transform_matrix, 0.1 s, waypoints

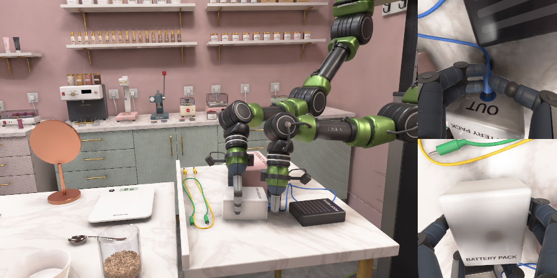R 735 -62 41, 2 -1 -100, -47 -88 0, 84, tips 0 -51 145, 12 50 147, -12 50 146. L 641 -15 10, -14 -27 -95, 60 74 -30, 2, tips 0 10 126, 12 -9 132, -12 -9 130. Base. Camera 1126 575 401, -43 -87 -24, -89 45 -3
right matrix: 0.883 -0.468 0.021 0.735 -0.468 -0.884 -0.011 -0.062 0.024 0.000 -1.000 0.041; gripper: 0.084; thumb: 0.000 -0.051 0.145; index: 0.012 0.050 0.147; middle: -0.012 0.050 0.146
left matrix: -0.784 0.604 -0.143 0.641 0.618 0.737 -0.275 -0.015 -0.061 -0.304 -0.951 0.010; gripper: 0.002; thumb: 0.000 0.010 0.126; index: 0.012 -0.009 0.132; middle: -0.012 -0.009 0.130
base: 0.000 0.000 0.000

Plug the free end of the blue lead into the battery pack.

right matrix: 0.882 -0.471 -0.004 0.721 -0.471 -0.882 0.001 -0.054 -0.004 0.001 -1.000 0.036; gripper: 0.069; thumb: 0.000 -0.018 0.140; index: 0.012 0.023 0.144; middle: -0.012 0.023 0.144
left matrix: -0.784 0.607 -0.130 0.654 0.616 0.737 -0.280 -0.022 -0.074 -0.299 -0.951 0.015; gripper: 0.000; thumb: 0.000 -0.001 0.119; index: 0.012 0.004 0.123; middle: -0.012 0.004 0.123
